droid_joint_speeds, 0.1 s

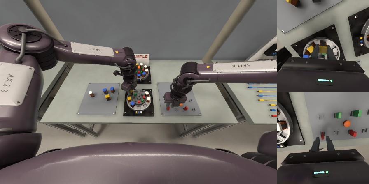R joints 108 47 -125 119 -65 0 -21, 397 -204 60, 0 0 -100, -1 -100 0, 23. L joints 103 14 -119 88 -64 13 44, 501 53 70, 0 0 -100, 86 -50 0, 25. Torso joints 779. Base. Head 0 55. Camera 128 -1 610, 56 0 -83, 0 -100 0

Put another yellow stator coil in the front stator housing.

[-0.08, -0.03, -0.02, -0.05, 0.05, -0.06, -0.02, 0.79, -0.04, 0.00, -0.02, -0.03, 0.03, -0.03, -0.02, 1.00, 0.000, 0.000, 0.000, 0.00, 0.00, 0.00]
